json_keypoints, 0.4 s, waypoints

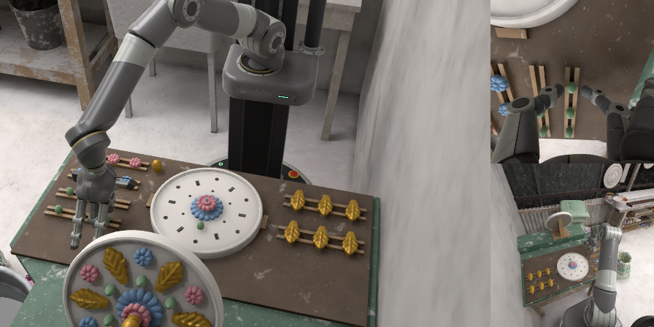R 621 -339 825, 0 0 -100, 100 -5 0, 29, tips 0 -27 175, 30 125 157, 0 25 178, -30 123 159. Camera 1484 138 1959, -70 -8 -70, -16 99 4
{"arm": {"points": [620.7, -338.8, 945.0, 595.9, -337.4, 825.1, 645.1, -339.9, 825.0], "thumb": [0.0, -27.3, 175.5], "index": [30.3, 124.6, 157.0], "middle": [0.0, 25.3, 177.6], "ring": [-30.3, 122.9, 158.7]}}

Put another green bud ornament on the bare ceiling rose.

{"arm": {"points": [620.8, -339.0, 938.5, 598.0, -338.0, 818.5, 643.6, -340.2, 818.5], "thumb": [0.0, -24.3, 175.5], "index": [30.3, 124.8, 157.4], "middle": [0.0, 22.3, 177.6], "ring": [-30.3, 125.2, 156.7]}}
